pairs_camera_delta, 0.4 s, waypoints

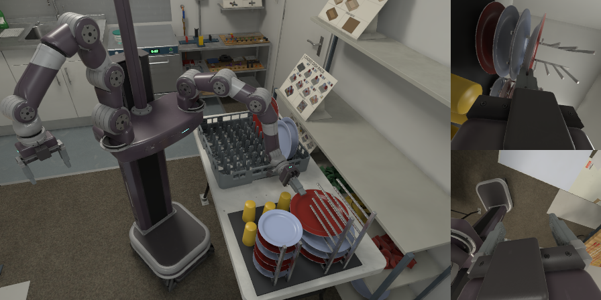R -546 65 897, -3 76 64, -70 45 -56, 94. L 320 181 1206, 46 73 -51, 13 -62 -77, 3. Base. Camera 1083, 3 -76 -65

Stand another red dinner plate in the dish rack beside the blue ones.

R: position x=+0 y=-1 z=+0 | L: position x=-61 y=-104 z=+116 rotation rx=+0.5 ry=+17.3 rz=+12.8 grip=-3 | base forward=+0 left=+0 turn_left=+0.0
